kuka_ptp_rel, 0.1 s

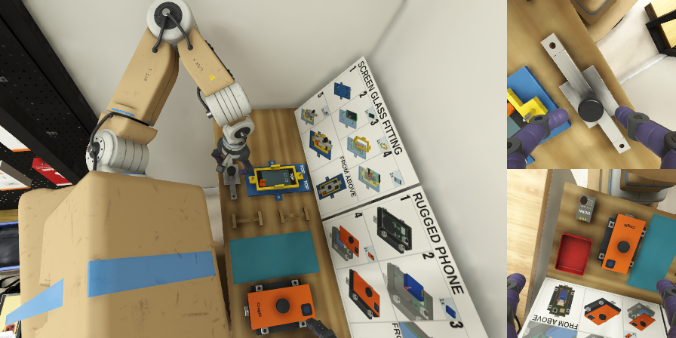R joints 168 21 -117 105 -84 67 70, 275 -210 303, 0 0 -100, 0 100 0, 126, tips 0 -74 146, 0 74 147. L joints 130 47 -117 136 -73 18 133, 294 289 55, 0 0 -100, -73 69 0, 45, tips 0 31 146, 0 -31 146. Torso joints 418. Base. Camera 139 -49 792, 26 38 -89, 93 -36 12

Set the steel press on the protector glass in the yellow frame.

L: PTP_REL {A1 -0.76, A2 -0.01, A3 -0.24, A4 0.07, A5 0.23, A6 -0.95, A7 0.04}
L: GRIP(45.3)
